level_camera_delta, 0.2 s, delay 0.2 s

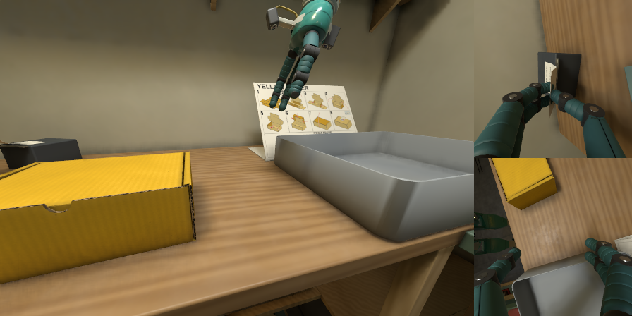R 92 -22 319, -32 94 -11, 4 13 99, 100, tips 0 -59 145, 12 58 147, -12 58 146. L -618 63 373, 16 49 86, -9 87 -48, 0, tips 0 4 142, 12 -7 146, -12 -7 145. Base. Head 0 17. Camera 169, 0 30 96, 100 0 0

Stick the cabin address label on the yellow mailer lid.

R500500501500500500499t500499500i500500500m500499500 L497454483500500500500t500479487i500523487m500522487 B500500500
